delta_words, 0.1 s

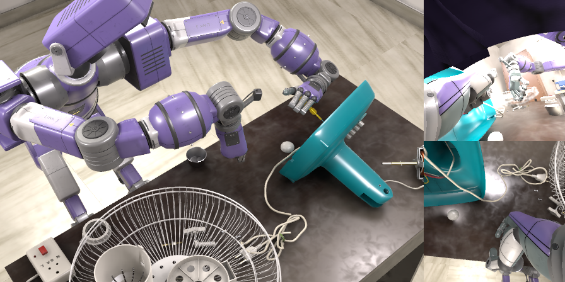R 27 1056 989, -7 69 72, 21 72 -66, 16, tips 17 25 106, 17 68 107, 6 44 74, -10 40 66. L 173 1062 1074, -60 43 -67, -3 83 56, 0, tips 54 -100 78, 23 -46 56, 5 -44 52, -13 -42 47. Camera 1143, -2 73 68, 100 3 0

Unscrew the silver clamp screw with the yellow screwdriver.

R right 0 close 1t500500499i500500500m500500500r500500500 L left 2 down 1 away 3 tipaway 3 cw 2 tipright 2t501500500i500498499m500496501r499498499
